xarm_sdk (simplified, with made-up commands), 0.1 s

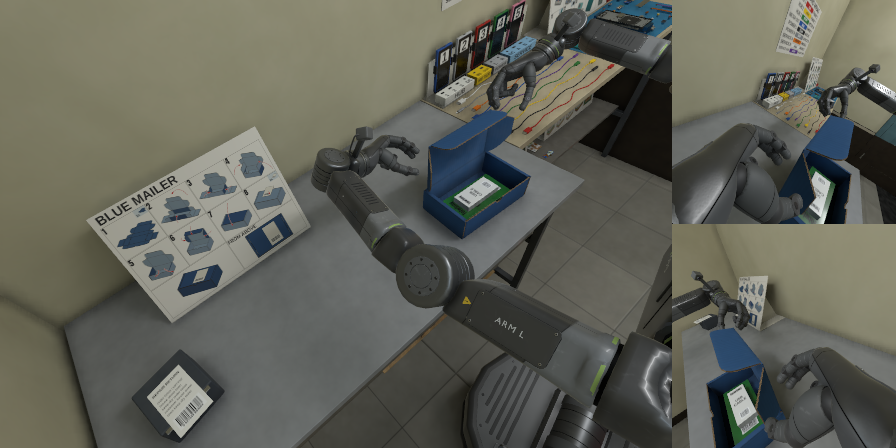R 478 -391 991, -27 71 -65, 93 37 3, 45, tips 15 17 125, 24 77 126, 6 77 125, -10 40 66, -22 39 60. L 573 -87 990, -68 -51 -53, -59 81 -4, 45, tips 15 -17 124, 24 -77 125, 6 -77 125, -10 -40 66, -21 -39 60. Base. Camera 232 480 1575, 49 -42 -76, -77 -63 -14
right.set_servo_cartesian([478.4, -391.4, 990.5, 177.7, -49.5, 113.6])
right.set_gripper_position(397)
right.move_thumb(15.1, 17.1, 124.9)
right.move_index(23.7, 76.7, 125.5)
right.move_middle(6.3, 77.1, 125.4)
right.move_ring(-9.9, 40.0, 65.8)
right.move_little(-21.7, 39.1, 59.5)
left.set_servo_cartesian([573.3, -87.0, 990.1, -175.7, -57.9, -147.8])
left.set_gripper_position(397)
left.move_thumb(14.6, -16.8, 124.0)
left.move_index(23.6, -76.7, 125.5)
left.move_middle(6.4, -76.7, 125.0)
left.move_ring(-9.7, -39.8, 66.3)
left.move_little(-21.0, -39.4, 60.0)
base.move(0.0, 0.0, 0.0)

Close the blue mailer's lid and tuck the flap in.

right.set_servo_cartesian([487.3, -376.1, 991.9, 175.2, -57.7, 115.6])
right.set_gripper_position(401)
right.move_thumb(15.0, 17.2, 124.9)
right.move_ring(-9.9, 39.9, 65.8)
right.move_little(-21.7, 39.8, 58.7)
left.set_servo_cartesian([573.6, -86.5, 990.3, -175.8, -57.9, -147.7])
left.set_gripper_position(400)
left.move_thumb(14.7, -16.6, 124.0)
left.move_middle(6.3, -77.2, 124.8)
left.move_ring(-9.8, -39.8, 66.2)
left.move_little(-21.7, -39.5, 59.5)
base.move(0.1, -0.1, 0.0)
